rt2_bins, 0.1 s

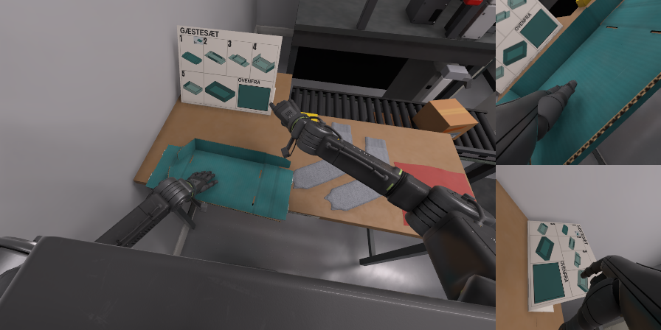R 620 -27 976, 65 1 -76, 53 71 47, 61, tips 13 -11 103, 13 89 103, 5 37 63, -9 33 56, -18 33 50. L 374 207 800, -9 2 -100, -98 15 9, 25, tips 47 -87 62, 22 -120 81, 4 -129 85, -15 -122 82, -34 -103 71. Base. Head 8 59. Camera 119 10 1474, 51 7 -86, 14 -99 0

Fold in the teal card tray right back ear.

0 125 128 123 138 140 120 64 128 128 128 128 128 128 128 128 128 128 128 128 128 128 128 128 128 128 128 128 128 223 128 128 128 128 128 128 128 128 128 128 128 128 128 128 128 128 128 128 128 128
